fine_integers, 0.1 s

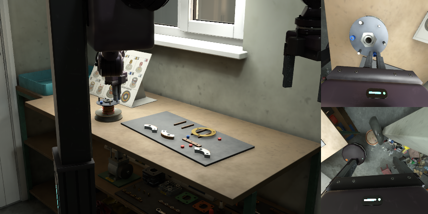R 343 -495 1227, 0 0 -100, 0 -100 0, 110. L 177 614 904, 0 0 -100, 81 58 0, 10. Base. Camera -236 -1201 1466, 31 90 -31, 94 -33 0
34324,-49456,122704,-31408,-5,35,11000,17659,61377,90437,14334,27954,-20,1038,0,0,0

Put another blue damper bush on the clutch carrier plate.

34309,-49433,122714,-31411,-3,15,11000,17620,61349,89974,14379,27931,-4,0,3,-6,-3
